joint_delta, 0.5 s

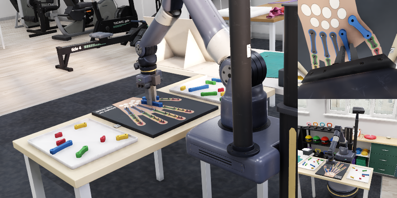R joints 0 46 86 0 48 -12, 528 1 830, -1 0 -100, 20 -98 0, 18. Torso joints 470. Base. Camera -728 968 1375, 75 -57 -32, -63 -77 -10

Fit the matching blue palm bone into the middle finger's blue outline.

R529466491498542417500 B500500500
